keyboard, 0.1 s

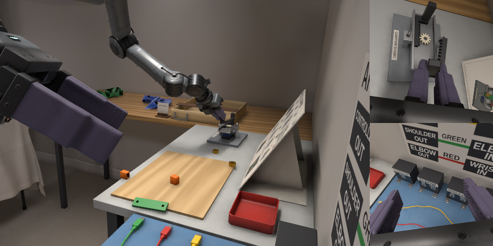R -72 85 266, 83 55 8, 15 -9 -98, 94. L 160 313 1185, 56 68 47, 79 -27 -55, 15. Base. Camera 1263, 1 28 96, 100 -3 0

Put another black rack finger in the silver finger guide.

L> d7 f5 w9 k1 q3 x15
